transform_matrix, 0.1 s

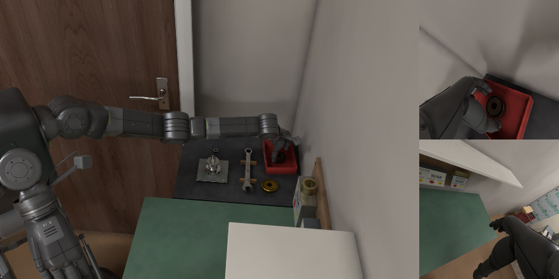R 429 83 377, 0 0 -100, 100 0 0, 96, tips 15 -12 123, 21 106 124, 4 106 125, -13 107 122, -28 104 102. L 183 885 38, 0 0 -100, 33 -94 0, 65, tips 15 -7 125, 24 -87 126, 7 -87 126, -10 -41 66, -21 -39 60. Base. Camera 884 71 1059, -60 42 -68, 57 82 0
right matrix: 0.000 1.000 -0.003 0.429 1.000 0.000 -0.004 0.083 -0.004 -0.003 -1.000 0.377; gripper: 0.096; thumb: 0.015 -0.012 0.123; index: 0.021 0.106 0.124; middle: 0.004 0.106 0.125; ring: -0.013 0.107 0.122; little: -0.028 0.104 0.102
left matrix: 0.942 0.335 0.002 0.183 0.335 -0.942 0.000 0.885 0.002 0.001 -1.000 0.038; gripper: 0.065; thumb: 0.015 -0.007 0.125; index: 0.024 -0.087 0.126; middle: 0.007 -0.087 0.126; ring: -0.010 -0.041 0.066; little: -0.021 -0.039 0.060
base: 0.000 0.000 0.000

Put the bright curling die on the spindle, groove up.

right matrix: 0.000 1.000 -0.003 0.429 1.000 0.000 -0.004 0.082 -0.004 -0.003 -1.000 0.377
left matrix: 0.948 0.318 0.002 0.192 0.318 -0.948 -0.002 0.872 0.001 0.002 -1.000 0.062; gripper: 0.067; thumb: 0.015 -0.006 0.125; index: 0.023 -0.088 0.126; middle: 0.007 -0.088 0.126; ring: -0.010 -0.041 0.065; little: -0.022 -0.040 0.059
